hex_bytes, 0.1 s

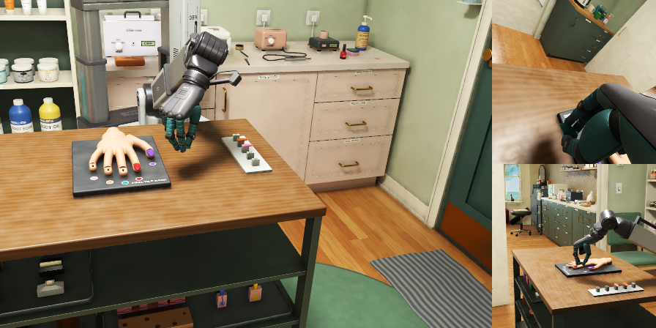R -118 441 995, 0 100 -4, -54 -4 -84, 11, tips 15 35 121, 24 61 122, 6 61 123, -8 28 65, -17 31 57. Camera 524, 3 44 90, 100 -6 0

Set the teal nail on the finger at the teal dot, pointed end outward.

7948C08007F67F78E1FFF800800800800800800800800800800800800800800800
